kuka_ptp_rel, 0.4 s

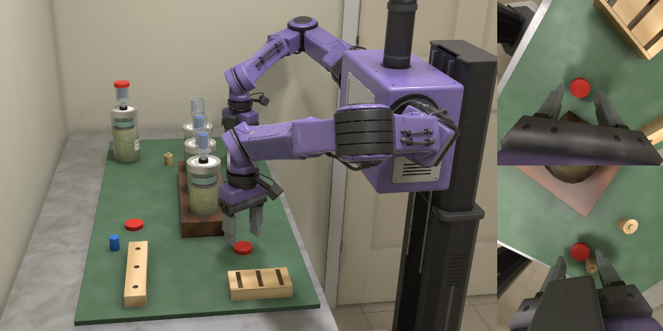R joints 134 77 40 133 -60 -93 36, 371 -281 60, 0 0 -100, 69 -72 0, 58. L joints 119 47 53 120 -56 -80 27, 424 169 53, -1 0 -100, 87 49 -1, 58. Torso joints 677. Base. Camera 584 1337 735, -13 -91 -40, -99 14 1

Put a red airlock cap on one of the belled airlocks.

R: PTP_REL {A1 -0.02, A2 0.11, A3 -0.04, A4 0.05, A5 -0.12, A6 0.01, A7 -0.02}
L: PTP_REL {A1 -3.22, A2 -0.53, A3 -0.26, A4 -0.56, A5 -3.75, A6 2.09, A7 0.31}
